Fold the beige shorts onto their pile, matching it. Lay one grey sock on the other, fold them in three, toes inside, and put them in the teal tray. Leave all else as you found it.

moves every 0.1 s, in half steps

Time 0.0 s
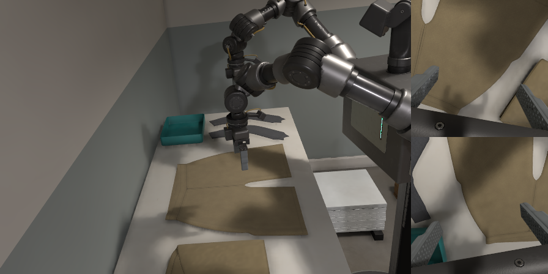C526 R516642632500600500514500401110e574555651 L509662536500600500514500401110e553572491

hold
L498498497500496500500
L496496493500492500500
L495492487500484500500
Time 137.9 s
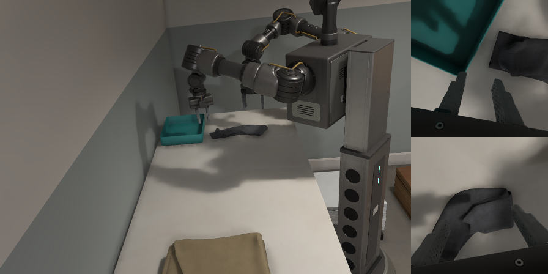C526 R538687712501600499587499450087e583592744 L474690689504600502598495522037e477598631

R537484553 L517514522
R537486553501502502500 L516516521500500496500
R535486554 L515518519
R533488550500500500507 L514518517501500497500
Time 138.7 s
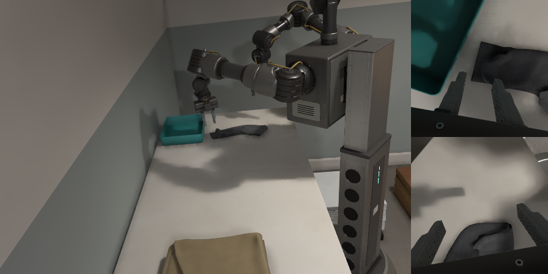C526 R552682733500600499586500449101e603588757 L480698697508600502597492522037e481605639

R523492544 L508528509500500500500
R521494541500500500503 L507528508
R516496532 L505524504
R513498523 L502518503
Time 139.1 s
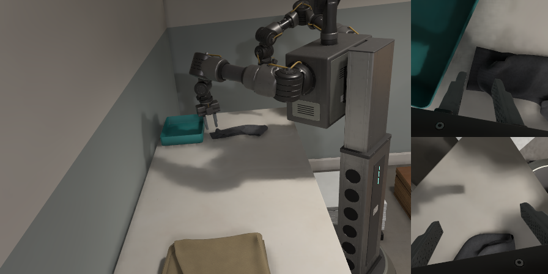C526 R557681741500600500586500449110e610587760 L482704699508600502597491522037e482609641

hold
R501498502
hold
hold
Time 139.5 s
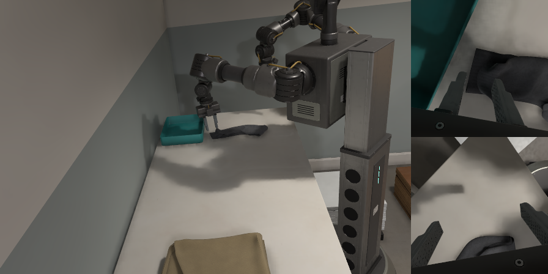C526 R558680743500600500586500449110e612587760 L482705699508600502597491522037e483610642

L502506499
L503512501
L503516501
L503518501
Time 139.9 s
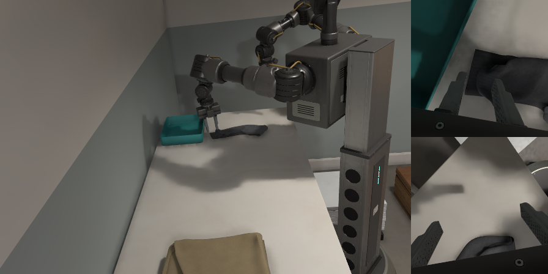C526 R558680743500600500586500449110e611587760 L482708699508600502597491522037e483611642

L502518499
L502518499
L500516500
L501514502
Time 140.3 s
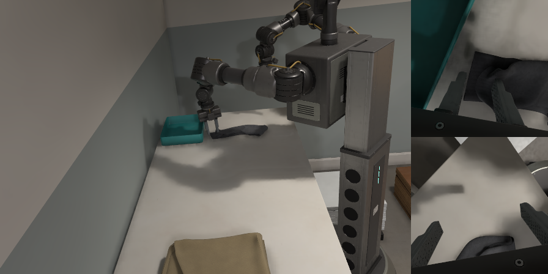C526 R558680743500600500586500449110e611587760 L483711699508600502597491521037e483614642

L503508501
hold
hold
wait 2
L500502500
